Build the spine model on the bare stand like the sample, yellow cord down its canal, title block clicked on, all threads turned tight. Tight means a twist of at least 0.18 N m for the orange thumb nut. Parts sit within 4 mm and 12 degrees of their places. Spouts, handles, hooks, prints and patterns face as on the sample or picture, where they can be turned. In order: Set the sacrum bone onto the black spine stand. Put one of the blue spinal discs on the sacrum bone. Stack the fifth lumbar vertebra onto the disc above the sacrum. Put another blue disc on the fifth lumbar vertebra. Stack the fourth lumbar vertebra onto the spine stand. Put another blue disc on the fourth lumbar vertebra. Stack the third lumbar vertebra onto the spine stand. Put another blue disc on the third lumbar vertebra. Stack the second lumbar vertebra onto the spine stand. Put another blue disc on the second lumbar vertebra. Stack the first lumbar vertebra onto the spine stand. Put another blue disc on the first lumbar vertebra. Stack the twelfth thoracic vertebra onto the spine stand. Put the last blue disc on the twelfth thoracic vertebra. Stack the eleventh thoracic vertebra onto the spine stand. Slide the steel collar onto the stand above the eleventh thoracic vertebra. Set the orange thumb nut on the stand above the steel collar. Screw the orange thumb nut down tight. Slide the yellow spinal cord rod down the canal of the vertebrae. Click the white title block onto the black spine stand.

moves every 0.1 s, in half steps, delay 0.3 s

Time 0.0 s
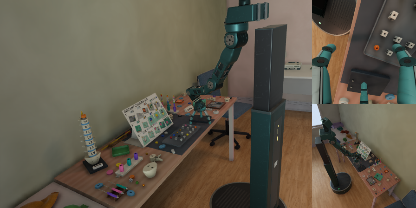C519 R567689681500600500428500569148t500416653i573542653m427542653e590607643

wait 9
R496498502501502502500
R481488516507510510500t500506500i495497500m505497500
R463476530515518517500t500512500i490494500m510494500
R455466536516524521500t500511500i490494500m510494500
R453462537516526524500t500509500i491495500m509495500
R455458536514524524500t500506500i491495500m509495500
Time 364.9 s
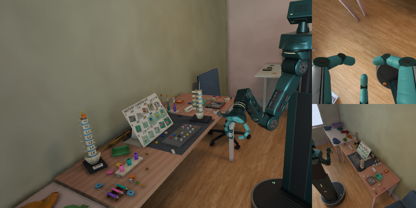C519 R586650527477595478554531578047t500468636i528516637m472516636e649651569

B522500499
B528500499
B534500500
B540500500
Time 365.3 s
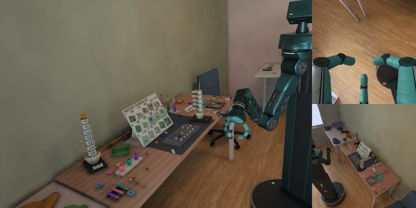C519 R584650526477595478554531578047t500468636i528516637m472516636e646651568

B545500500
B551500499
B556500499
B560499499
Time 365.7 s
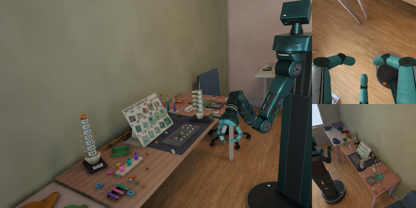C519 R572650519477595478554531578047t500468636i528516637m472516636e634651561

B564499499
B567500500
B571500502
R499502499 B573500500
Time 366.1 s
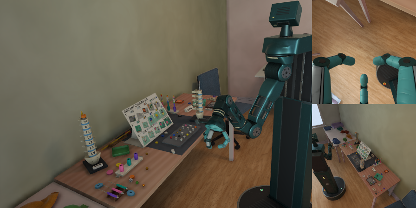C519 R555650510477595478554531578047t500468636i528516637m472516636e614651550

B574500499
B576500499
B577500499
B577500499
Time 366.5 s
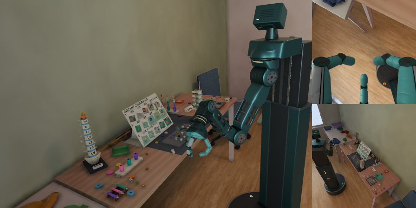C519 R527650495477595478554531578047t500468636i528516637m472516636e589651536

B576500499
B576500499
B575500499
B572500499
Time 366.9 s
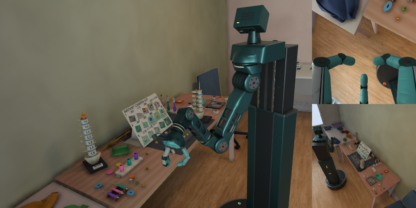C519 R499650479477595478555531578047t500468636i528516637m472516636e562651521

B569500499
B567500499
B563500499
B558500499
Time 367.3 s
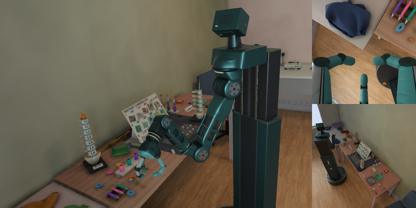C519 R472650464477595478555531578047t500468636i528516637m472516636e534651506

B554500499
B549500499
B544500499
B538500500
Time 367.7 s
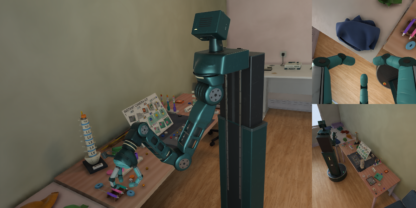C519 R448650452477595478555531577047t500468636i528516637m472516636e511651493

B532500500
B526500500
B519500500
B513500500
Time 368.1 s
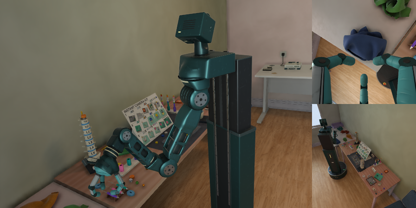C519 R432650443477595478555531577047t500468636i528516637m472516636e495651484

B506500500
hold
hold
R491514535503506497500
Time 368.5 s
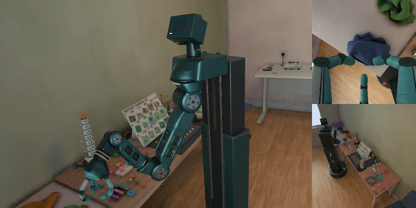C519 R424650439477595478555531577047t500468636i528516637m472516636e487651480

R479532568505512493500
R469544591505514490500
R469546596503516492500
R470546598506516492500
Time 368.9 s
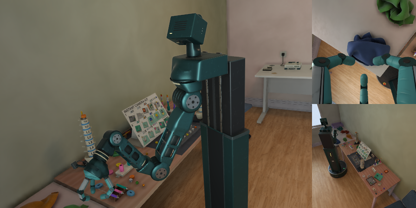C519 R424651441477595479556530577047t500468636i528516637m472516636e487652481

R472544596506516492500
R472544596506516492500
R470546598506518492500
R470546598506516492500
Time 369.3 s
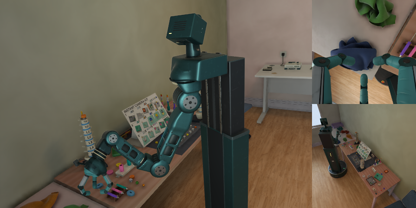C519 R417660461482597484566524571047t500468636i528516637m472516636e488653489

R472544596506516492500
R472544596506516492500
R470544595506516492500
R469546596506516492500
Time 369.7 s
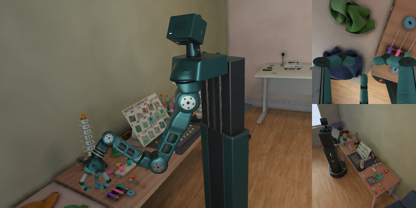C519 R411670481487599490576517563047t500468636i528516637m472516636e487653496

R470546598506518492500
R470544598506518492500
R472544596506516492500
R474540587505514493500
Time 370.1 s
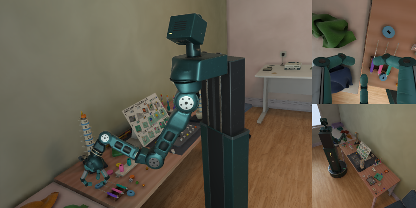C519 R406679501492600494583509555047t500468636i528516637m472516636e484651503

R480534573506512495500
R488520543
R497506514501502499500
hold
